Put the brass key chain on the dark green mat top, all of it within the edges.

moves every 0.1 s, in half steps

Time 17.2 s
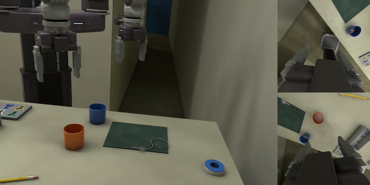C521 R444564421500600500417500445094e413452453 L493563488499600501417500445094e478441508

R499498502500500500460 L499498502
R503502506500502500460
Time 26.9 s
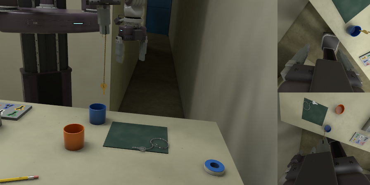C521 R475532444508600497410506457002e416440473 L493563488499600501417500445094e478441508

R557506459495500493500
R557536459497500494500
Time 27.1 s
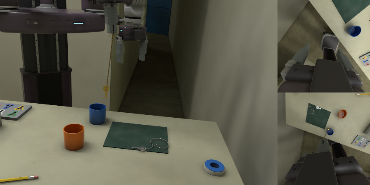C521 R481532440510599495410507457002e420443471 L493563488499600501417500445094e478441508

R555566459497500494500
R555580459495500493500
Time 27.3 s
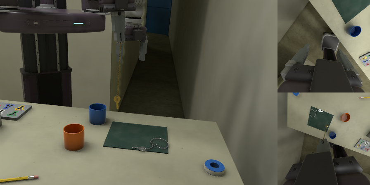C521 R487538435512599495410508457002e425450467 L493563488499600501417500445094e478441508

R550582468495500493500
R548574476496500491500
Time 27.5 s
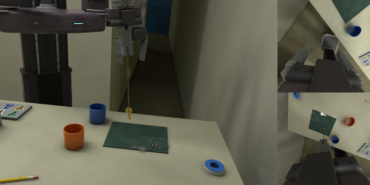C521 R493547432513599493410509457002e430458464 L493563488499600501417500445094e478441508

R544562490496500491500
R544552499498500492500
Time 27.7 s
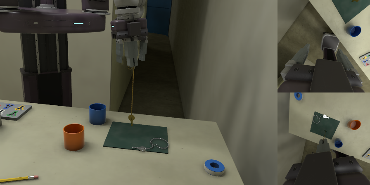C521 R498554430516598492410511457002e434465463 L493563488499600501417500445094e478441508

R540544506498500492500
R537544507498500492500
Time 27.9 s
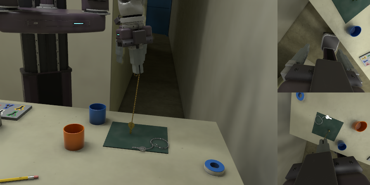C521 R501558430517598492411512457002e436471463 L493563488499600501417500445094e478441508

R536546509497500494500
R534550509497500494500
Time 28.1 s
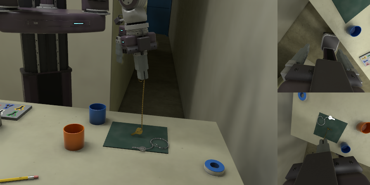C521 R507564431520598491411514457002e439476463 L493563488499600501417500445094e478441508

R527554506498500492500
R518562505498500492500
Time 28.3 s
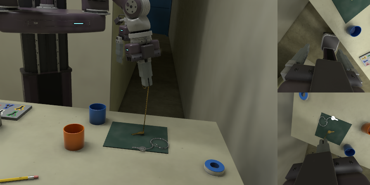C521 R509568432521597490411515457002e440482463 L493563488499600501417500445094e478441508

R511578504496500491500
R509592505496500491500
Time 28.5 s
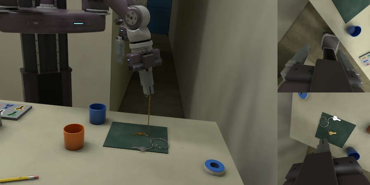C521 R512577432524596489412517456002e442488464 L493563488499600501417500445094e478441508

R507598504497500489500
R508598502495500488500
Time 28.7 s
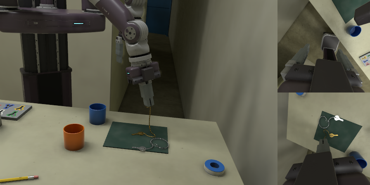C521 R513588433527596489412519456002e442497464 L493563488499600501417500445094e478441508

R505592503493500487500
R503584502495500488500
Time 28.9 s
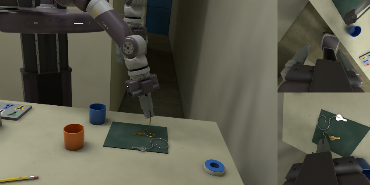C521 R514598433530594487413522456002e442506464 L493563488499600501417500445094e478441508

R503562502496500491500
R501540503498500495500
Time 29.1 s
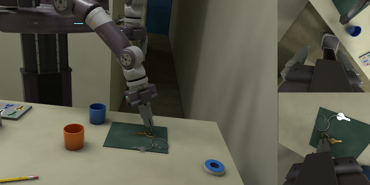C521 R514605433533593486414524455002e441513465 L493563488499600501417500445094e478441508

R499518502
hold
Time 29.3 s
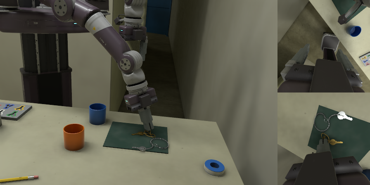C521 R514608433534593486414525455002e441516465 L493563488499600501417500445094e478441508

hold
hold
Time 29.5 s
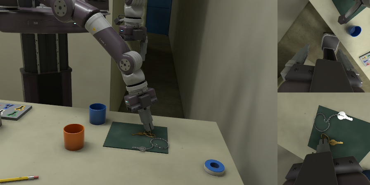C521 R514608433534593485414525455002e441516465 L493563488499600501417500445094e478441508

R496496503500500500514
R495490502
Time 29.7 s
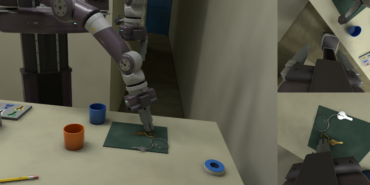C521 R514608433534593486414525455007e441516465 L493563488499600501417500445094e478441508

R492476502
R486458504
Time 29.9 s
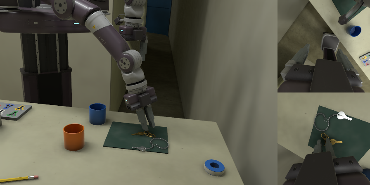C521 R514606433534593486414525455016e441513465 L493563488499600501417500445094e478441508

R480434507
R474416511
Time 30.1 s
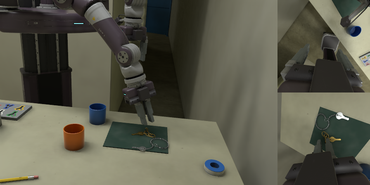C521 R513602434535593485414525455016e442503464 L493563488499600501417500445094e478441508

R473408512
R474410511
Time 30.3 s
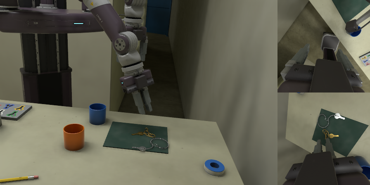C521 R510590435535592485414525455016e441491465 L493563488499600501417500445094e478441508

R479430509
R485452506
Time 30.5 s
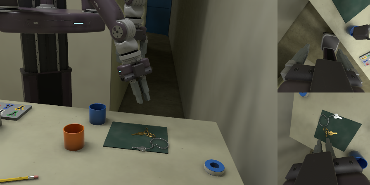C521 R508584436535592485414525455016e439483466 L493563488499600501417500445094e478441508

R492474502
hold
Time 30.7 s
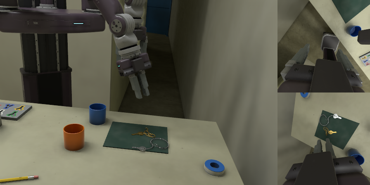C521 R507579436535593485414525455016e438480466 L493563488499600501417500445094e478441508

hold
hold
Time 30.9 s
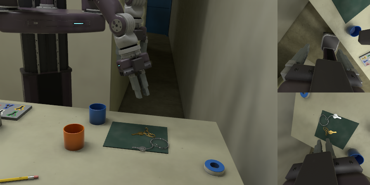C521 R507579436534593486414525455016e438480466 L493563488499600501417500445094e478441508

hold
hold
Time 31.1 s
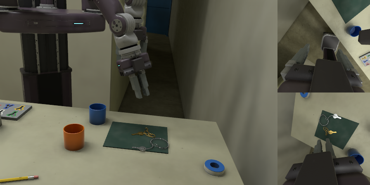C521 R507579436534593486414525455016e438480466 L493563488499600501417500445094e478441508

hold
hold
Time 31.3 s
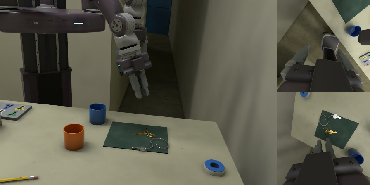C521 R507579436534593486414525455016e438480466 L493563488499600501417500445094e478441508

hold
hold
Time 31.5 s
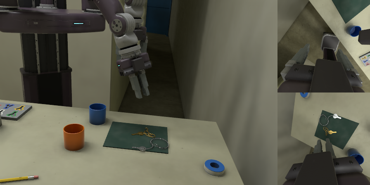C521 R507579436534593486414525455016e438480466 L493563488499600501417500445094e478441508

done
